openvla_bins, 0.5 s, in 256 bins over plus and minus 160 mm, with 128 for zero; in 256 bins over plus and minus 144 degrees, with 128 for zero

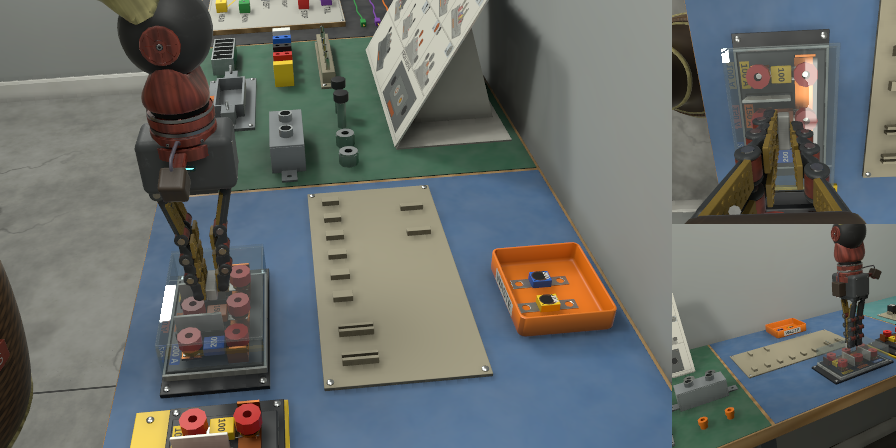R -139 55 803, 4 82 57, 100 -8 4, 11. Camera 583, -4 -82 -57

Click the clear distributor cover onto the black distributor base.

128 129 129 128 128 128 62
